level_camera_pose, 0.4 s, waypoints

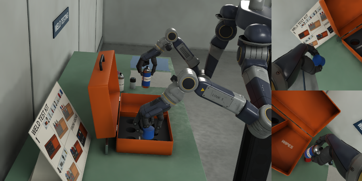R 103 647 1726, 0 100 0, -100 0 -9, 37, tips 15 20 124, 23 73 125, 5 72 125, -10 43 56, -22 42 51. L 89 625 1086, 0 100 0, 100 0 1, 37, tips 15 -20 124, 24 -72 125, 6 -72 126, -10 -43 56, -22 -42 51. Base. Camera 837, 3 40 92, 100 -7 0
R526662681500600500400500491037t500500500i500500500m500500500r500500500l500500500 L522656521500600500600500501037t500500500i500500500m500500500r500500500l500500500 B500500500

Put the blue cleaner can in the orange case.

R521661660500600500401500487023t501523494i499487497m500488496 L522656520500600500600500494022t501486498i499508498m500506498r499500500
